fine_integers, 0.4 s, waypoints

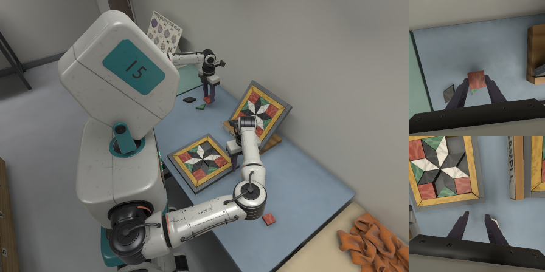R 467 58 72, 0 0 -100, 100 5 0, 48. L 470 561 68, 1 1 -100, 37 -93 -1, 48. Camera 178 -481 927, 16 65 -74, 96 -26 -2
46715,5831,7153,-21676,-22719,58,4848,47023,56088,6849,-30772,-5884,-126,4829

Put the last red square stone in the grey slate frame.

53295,2643,5932,-15495,-27374,20,4848,41661,40259,7064,-30922,-5608,34,4242
